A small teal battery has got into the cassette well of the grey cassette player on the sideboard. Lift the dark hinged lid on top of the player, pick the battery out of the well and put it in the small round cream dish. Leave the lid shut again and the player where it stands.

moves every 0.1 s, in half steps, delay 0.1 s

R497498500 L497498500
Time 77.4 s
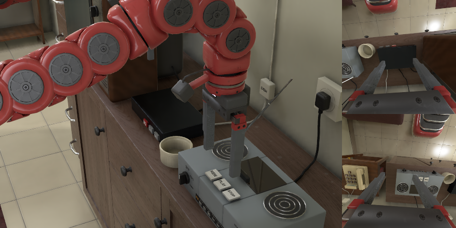C531 R520639438500600500458500591080e474577423 L480654589500600500458500591080e432588578

R505500517 L507496490500506494500
R512506543500500497481e518512535 L522496474499514487500e498502491
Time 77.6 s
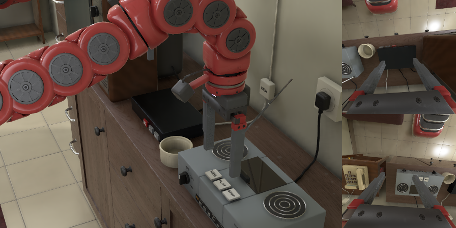C531 R520639438500600500458500591080e474577423 L480654589500600500458500591080e432588578

R525514577502500496500e529518558 L542496454498522480500e494506484
R535522603503500494488 L555496439497530473500
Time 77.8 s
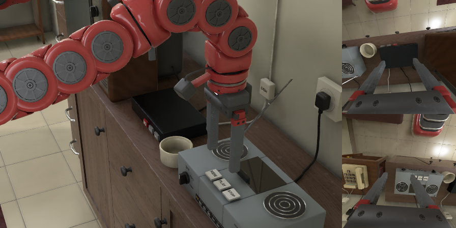C531 R522640443501600500458500591061e476578427 L483654586505600500463502593080e431589577

R545524619502500493500e539522592 L564494428497534467500
R544526625503500492500 L570494422496536466483
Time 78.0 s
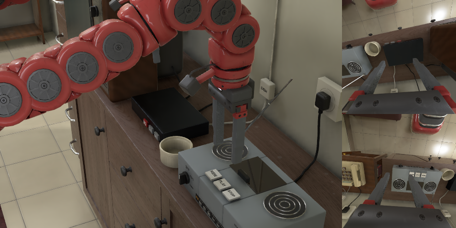C531 R526642452502600501458500591054e479579433 L489654580513599498472506596080e430590575

R544528631503500492500e537518605 L568494421496538466500
R546526629503500492500e537514610 L568494421496538466466
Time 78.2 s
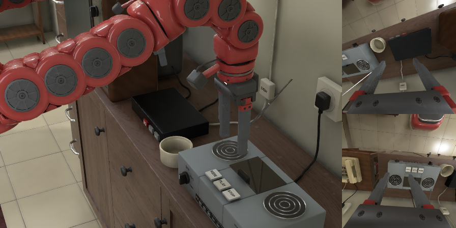C531 R530644463504600502458500591054e482581441 L494654574522597495483509598064e430593572

R546526629503500492500e538512618 L568490421497538465500
R546526629503500492500e532516617 L570492419497538465481
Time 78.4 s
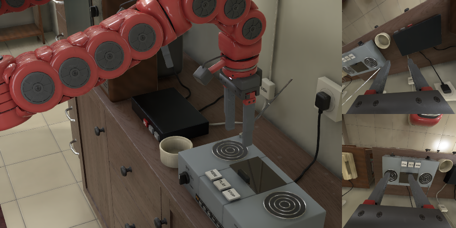C531 R534647473505600503458500591054e485582450 L500653567530595492495510599045e430595570

R541522615e528508613 L571488418496538463500e511548468
R533520595502500493500 L568490418494538464500e517566460
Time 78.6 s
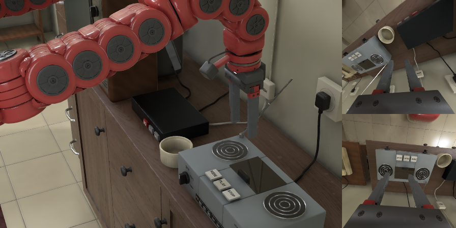C531 R537649484507600504458499591054e487583460 L506652561538592487507511599031e431597568

R520512563 L567490416494536464500e525578453
R513504534 L564494419496536466500e529572454
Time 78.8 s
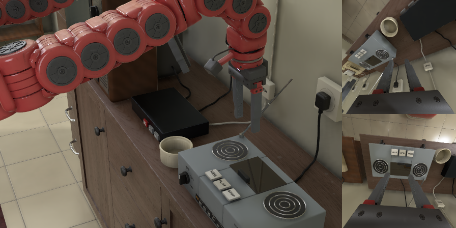C531 R540651490508600504458499591054e488582467 L512652554545587481519512598031e432603564

L566492418497536465500
L566492418497538465500
